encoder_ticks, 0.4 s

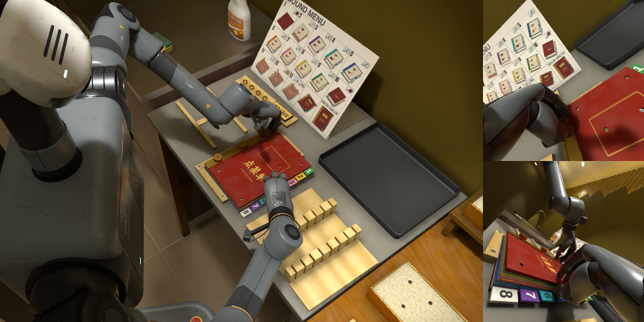R joints 29 3 -67 55 -37 26 58, 425 260 42, 7 64 -77, 8 76 64, 12, tips 17 33 123, 25 61 125, 6 61 124, -14 61 121. L joints -6 83 -41 109 13 -42 96, 453 465 52, -1 0 -100, -86 -51 0, 16, tips 17 -29 123, 25 -61 124, 6 -63 124, -14 -42 56. Torso joints 800. Base. Camera 261 -395 1042, 8 61 -79, 99 -13 -1
2373,2083,1286,2668,1632,2346,2710,12,17,33,123,25,61,125,6,61,124,-14,61,121,1979,2994,1586,3288,2191,1569,3145,16,17,-29,123,25,-61,124,6,-63,124,-14,-42,56,800,0,0,2048

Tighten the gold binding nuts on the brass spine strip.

2374,2080,1286,2664,1633,2346,2709,10,18,35,123,25,62,125,6,60,124,-13,61,121,1969,3036,1567,3247,2172,1768,3027,1,19,-60,111,24,-47,119,6,-47,117,-13,-43,56,800,0,0,2048
